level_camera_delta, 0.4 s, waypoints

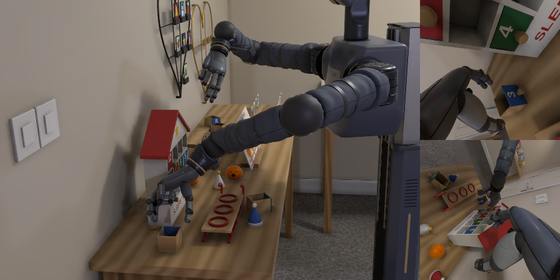R -18 355 1677, -42 91 -3, 7 0 -100, 73, tips 15 3 125, 24 90 126, 6 91 126, -10 41 66, -21 39 59. L -126 591 1277, -11 82 -57, 98 0 -19, 72, tips 15 -3 124, 24 -90 126, 6 -90 126, -10 -40 66, -21 -39 60. Base. Camera 667, -1 29 96, 100 4 0

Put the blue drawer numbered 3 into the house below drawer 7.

R500500500500500500501t500500500i500500500m500500500r500500500l500500499 L500530499500499500491t500494500i500505500m500506500r500500500l500500500 B500500500
